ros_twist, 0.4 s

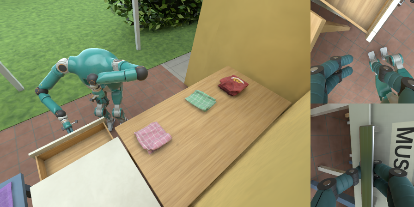R 553 -107 658, 67 60 -45, 33 30 90, 0, tips 0 -2 142, 12 3 143, -12 3 142. L 398 145 929, 1 0 -100, -33 -94 0, 32, tips 0 25 145, 12 -24 146, -12 -24 146. Base. Camera 1075 551 1763, -65 -2 -76, -5 100 2

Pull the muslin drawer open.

right_twist: {linear: {x: -0.019, y: -0.016, z: 0.000}, angular: {x: 0.00, y: 0.00, z: 0.00}}
right_gripper: {position: 0.000}
right_thumb: {thumb_x: 0.000, thumb_y: 0.000, thumb_z: 0.000}
right_index: {index_x: 0.000, index_y: 0.000, index_z: 0.000}
right_middle: {middle_x: 0.000, middle_y: 0.000, middle_z: 0.000}
left_twist: {linear: {x: 0.000, y: 0.000, z: 0.000}, angular: {x: 0.00, y: 0.00, z: 0.00}}
left_gripper: {position: 0.032}
left_thumb: {thumb_x: 0.000, thumb_y: 0.000, thumb_z: 0.000}
left_index: {index_x: 0.000, index_y: 0.000, index_z: 0.000}
left_middle: {middle_x: 0.000, middle_y: 0.000, middle_z: 0.000}
cmd_vel: {linear: {x: 0.000, y: 0.000}, angular: {z: 0.000}}
